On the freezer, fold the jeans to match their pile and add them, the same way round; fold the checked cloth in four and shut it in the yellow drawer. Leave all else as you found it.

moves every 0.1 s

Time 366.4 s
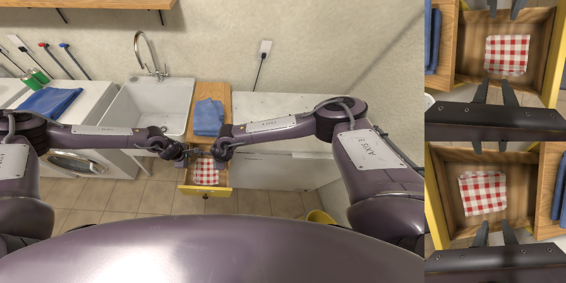C556 R507670332493596528502472596026e577566308 L474670333525593526498527404026e398562293 E500556

R503498498500500500540 L501498491502500501500
R505496497500501500540 L501497484505500502500
R509495496500501500540 L502496477507500502500
R512494495501500499530 L503496471508500503500
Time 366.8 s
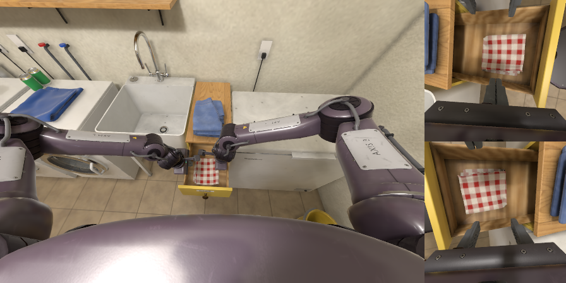C556 R510669331493596528503472596066e579565308 L475669326523592533497534406000e396563292 E500556

R514494494 L504497469509499504500
R515494494 L505498469510499503500
R515494494501501500500 L506499470510499503500
R515494494 L507500470509499503500e502516498
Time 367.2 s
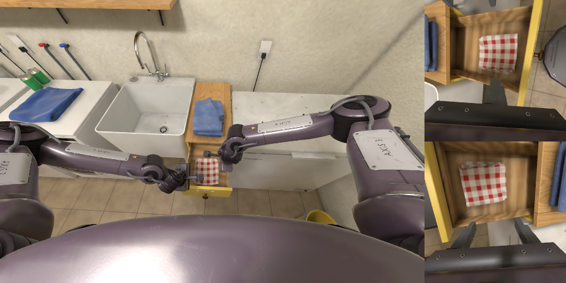C556 R516666329494595529503471596077e585563306 L477668313518587546497547412000e395567290 E500556

R515495494501500499500 L508501470509499503500e507516502
R514495493 L507502471508498503500e519510513
R513496493 L506503475507498502500e529503522
R512496495 L506504479506499502500e539498528
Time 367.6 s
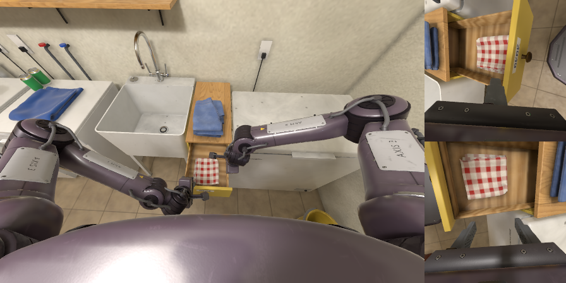C556 R522664327495595530502470595077e591561304 L479669301513582556497557418000e403571295 E500556

R512496495501501499500 L505506480506499502500e553494533
R516496492 L504508481508498502500e558503526
R519495490 L505511481509497503500e544522511
R522494488501500499500 L508516481508497503500e531536498
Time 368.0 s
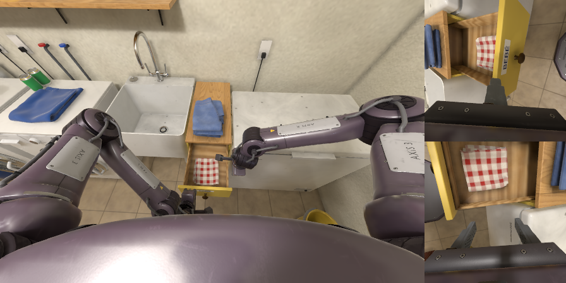C556 R529663323496595531503469595077e596559301 L481674293508575566497566425000e425574306 E500556

R523494487 L508522483508498502500e526538491
R524494487501501498500 L508524489507498502500e523535489
R526495486501501498500 L508523494507497502500
R528495485e523491480 L506520498505498502500
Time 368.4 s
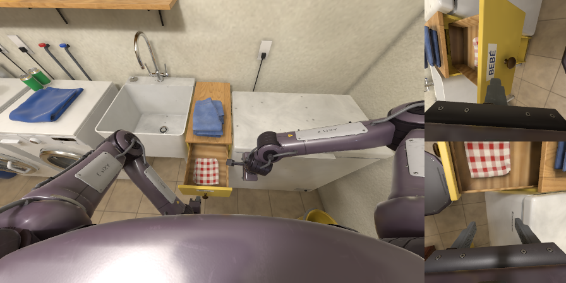C556 R540661318498595532503468595077e606557295 L485684290504567574497574433000e436589301 E500556

R528495484501500499500e525494476 L504516501
R527495483501501498500e528505471 L502513504500500500500
R527496483501501498500 L501510506
R523497486 L500507507
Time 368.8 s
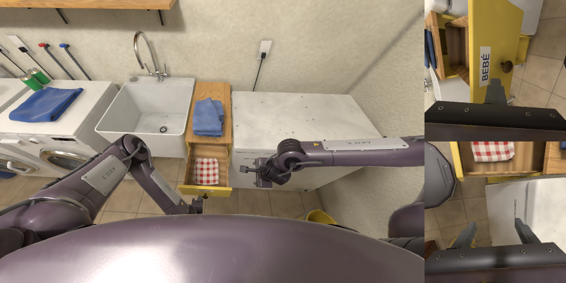C556 R553658311500594534503466594077e618556282 L486689292503567574497574433000e439593300 E500556

R516497489e517503473 L499505506
R509498493e512506480 L499502504
R503499497e503503492
hold
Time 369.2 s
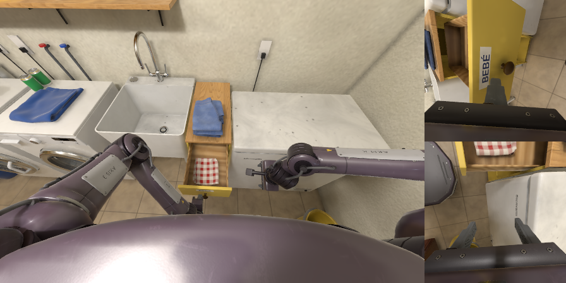C556 R556658309500594534503466594077e623558274 L486690294503567574497574433000e440592301 E500556

hold
hold
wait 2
R499499498 L498500498
hold
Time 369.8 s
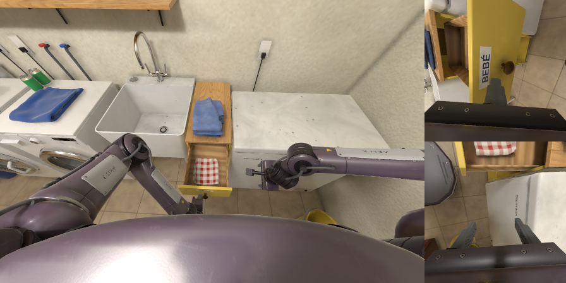C556 R556658309500594534503466594077e623558274 L486690294503567574497574433000e440592300 E500556

hold
L500500500
L500500505
L500499509
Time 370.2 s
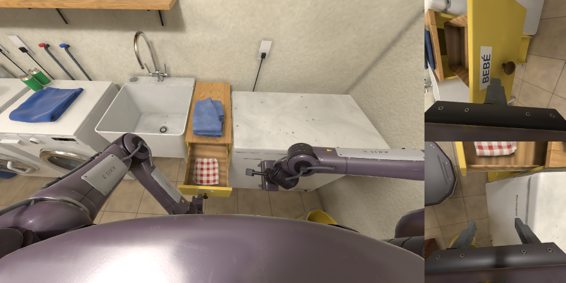C556 R556658309500594534503466594077e623558274 L486691295503567574497574433000e440592301 E500556

L499499511
L499500510
L500500510
L500499512
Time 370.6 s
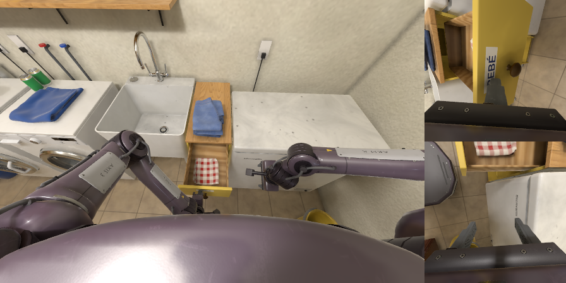C556 R556658309501594534503466594077e623558274 L486691299503568574497574433000e439590302 E500556

L500499519
L501499524e503491505
R499500501 L501499526
L501499529
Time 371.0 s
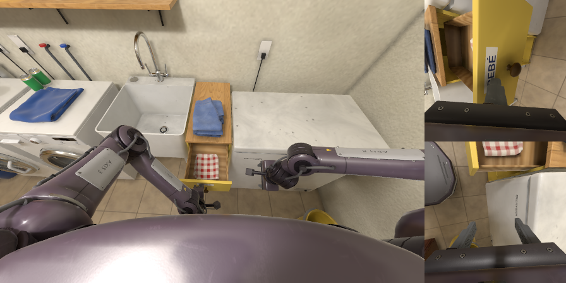C556 R556658309501594534503466594077e623558274 L487691308503568573497574432000e439587304 E500556

L501499530
L501499531
L501499531
L501499532
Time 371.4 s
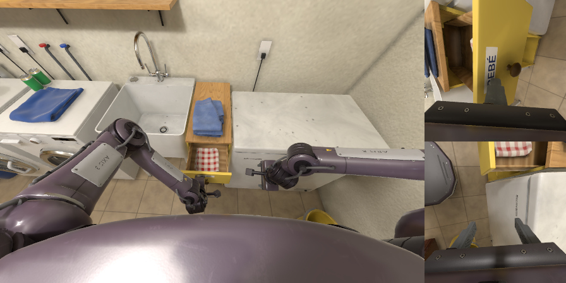C556 R556658309500594534503466594077e623558274 L487691320503568574497574432000e440582306 E500556

L501499532
L501499532
L501499531
L501499531
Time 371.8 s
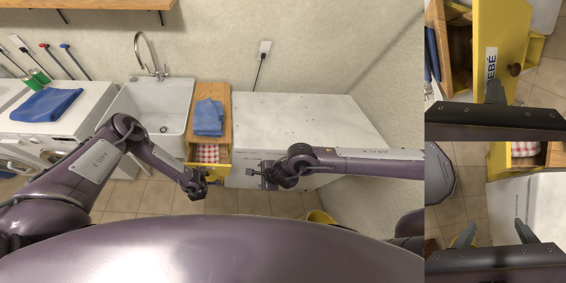C556 R556658309500594534503466594077e623558274 L488691332503568574497574432000e440579308 E500556

L501500531
L501500531e499497501
L501499530e495501499
L500499529e494502499
